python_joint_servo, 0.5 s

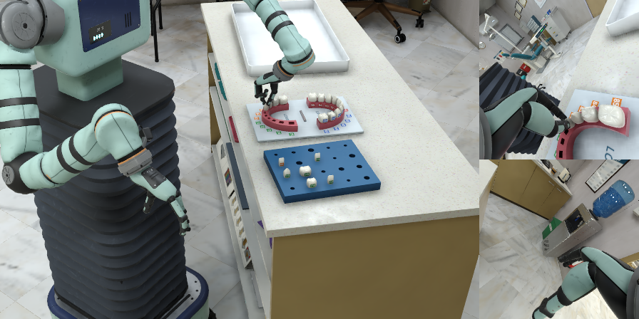R joints 20 23 1 116 57 -115 52, 476 -277 207, -1 0 -100, 100 0 -1, 81, tips 13 -10 103, 18 89 104, 3 90 105. L joints 11 72 -38 96 128 -115 -107, 231 430 60, 0 0 -100, 95 30 0, 0, tips 13 -32 104, 14 -44 105, 5 -37 57. Torso joints 319. Base. Camera 1155 -958 999, -49 66 -57, 81 59 0
right.servo_j([0.349, 0.399, 0.018, 2.019, 0.997, -2.012, 0.908])
right.gripper.move(0.081)
right.move_thumb(0.013, -0.010, 0.103)
right.move_index(0.018, 0.089, 0.104)
right.move_middle(0.003, 0.090, 0.105)
left.servo_j([0.198, 1.256, -0.665, 1.680, 2.227, -2.003, -1.860])
left.gripper.move(0.000)
left.move_thumb(0.013, -0.032, 0.104)
left.move_index(0.014, -0.044, 0.105)
left.move_middle(0.005, -0.037, 0.057)
torso.move(0.319)
base.move(0.000, 0.000, 0.000)

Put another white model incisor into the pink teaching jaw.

right.servo_j([0.354, 0.398, 0.015, 2.015, 0.995, -2.015, 0.910])
left.servo_j([0.200, 1.215, -0.673, 1.630, 2.194, -1.999, -1.887])
left.move_thumb(0.013, -0.038, 0.103)
left.move_index(0.016, -0.038, 0.103)
left.move_middle(0.005, -0.037, 0.054)
